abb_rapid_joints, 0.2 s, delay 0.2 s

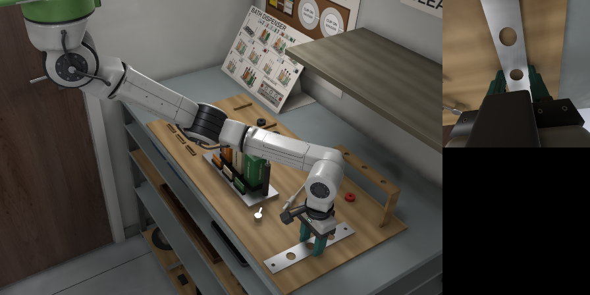R joints 11 50 58 56 -40 -89 -55, 764 -383 23, 0 1 -100, -1 -100 -1, 44. Torso joints 570. Base. Camera 154 -934 950, 41 68 -61, 86 -51 0
MoveAbsJ [11.4,49.5,57.8,56.0,-39.6,-88.7,-55.4], vmax, fine, tool0;
g_MoveTo 43.9;
Set_torso [569.7];
Set_base [0.0,0.0,0.0];

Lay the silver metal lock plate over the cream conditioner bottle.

MoveAbsJ [10.6,50.4,58.0,58.8,-40.4,-91.3,-56.2], vmax, fine, tool0;
g_MoveTo 33.0;
Set_base [0.1,0.0,0.0];
